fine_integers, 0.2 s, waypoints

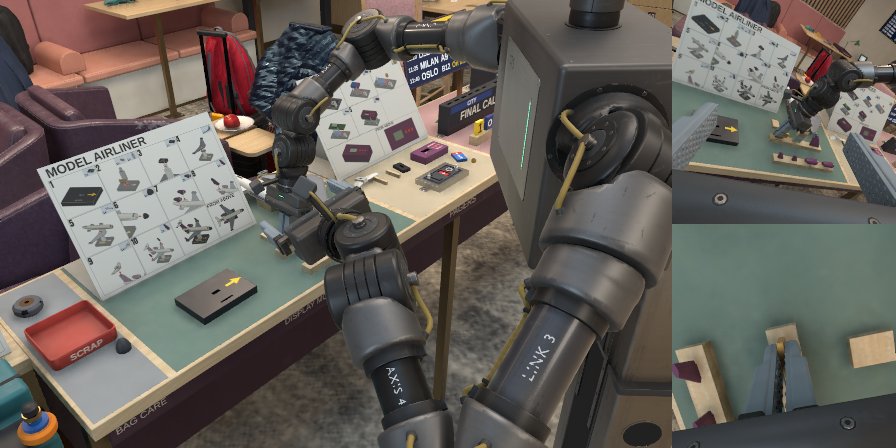R 545 -331 44, 14 17 -97, 76 -65 0, 5. L 441 55 345, 51 -84 -19, -78 -55 30, 110. Base. Camera 319 826 787, 8 -85 -52, -100 -7 -3
54468,-33106,4385,-27481,-12757,-3107,494,44077,5456,34537,18354,-6804,12729,11000,0,0,0

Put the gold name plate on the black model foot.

54769,-32399,7111,-27480,-12762,-3114,0,44031,5469,34556,18350,-6807,12735,11000,-3,-1,2
